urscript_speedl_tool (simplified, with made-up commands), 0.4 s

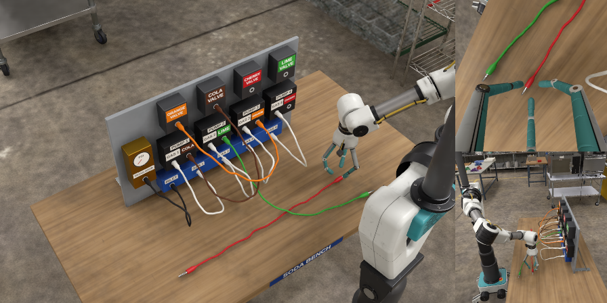R 373 1445 1268, 1 100 0, -62 0 79, 40, tips 0 -26 199, 22 13 199, -23 14 199. Base. Camera 1492, -1 73 69, 100 1 0

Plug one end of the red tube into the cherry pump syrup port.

speedl(in_tool([0.012, -0.001, 0.040, -0.02, 0.02, 0.10]), a=5)
rq_move(218)
set_thumb([0.000, 0.019, -0.002])
set_index([-0.017, -0.009, -0.003])
set_middle([0.019, -0.008, -0.001])
set_base([0.000, 0.000, 0.000])
